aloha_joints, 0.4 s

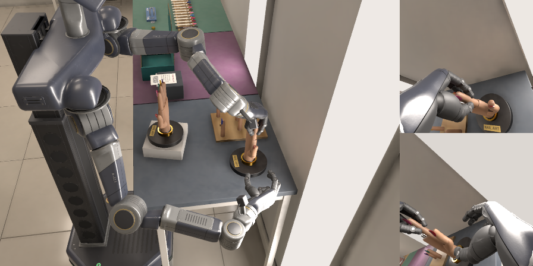R joints 56 43 -57 53 125 -68 -10, 578 -234 120, -3 100 -6, 100 3 0, 55, tips 15 12 124, 24 82 126, 6 82 125, -10 41 66, -21 39 60. L joints -22 95 -95 47 56 -99 94, 572 -106 198, 3 11 -99, -86 -50 -8, 5, tips 15 -37 123, 24 -56 125, 5 -58 125, -10 -43 56, -22 -42 51. Torso joints 552. Base. Camera 370 -1003 1046, 2 73 -69, 100 -2 0
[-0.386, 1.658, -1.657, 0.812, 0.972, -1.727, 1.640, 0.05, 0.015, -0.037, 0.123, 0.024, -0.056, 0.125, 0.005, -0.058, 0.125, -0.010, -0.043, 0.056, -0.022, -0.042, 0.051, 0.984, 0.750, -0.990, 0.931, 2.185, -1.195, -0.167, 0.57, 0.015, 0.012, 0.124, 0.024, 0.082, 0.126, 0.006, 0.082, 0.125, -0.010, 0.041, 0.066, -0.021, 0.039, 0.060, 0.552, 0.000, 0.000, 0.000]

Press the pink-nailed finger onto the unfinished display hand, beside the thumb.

[-0.386, 1.653, -1.657, 0.813, 0.969, -1.724, 1.643, 0.00, 0.015, -0.038, 0.123, 0.024, -0.055, 0.125, 0.005, -0.058, 0.125, -0.011, -0.042, 0.056, -0.022, -0.042, 0.051, 0.983, 0.750, -0.989, 0.928, 2.185, -1.195, -0.169, 0.57, 0.015, 0.012, 0.124, 0.025, 0.082, 0.126, 0.006, 0.082, 0.125, -0.010, 0.041, 0.065, -0.021, 0.039, 0.059, 0.552, 0.000, 0.000, 0.000]
